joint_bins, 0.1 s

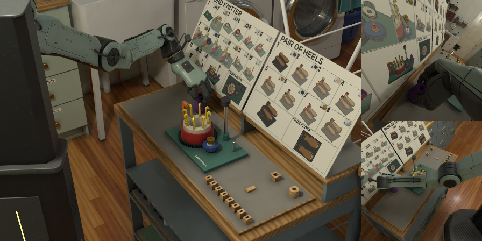R joints 33 45 37 -38 -86 114, 568 -471 71, 11 -13 -99, -76 -65 0, 33, tips 20 29 149, 31 81 150, 8 81 150, -13 48 74. Torso joints 706. Base. Camera -1246 -459 1202, 83 3 -56, 0 -100 -5

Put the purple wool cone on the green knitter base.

128 127 131 128 126 126 40 128 128 128 128 128 128 128 128 128 128 129 127 128 128 128 128
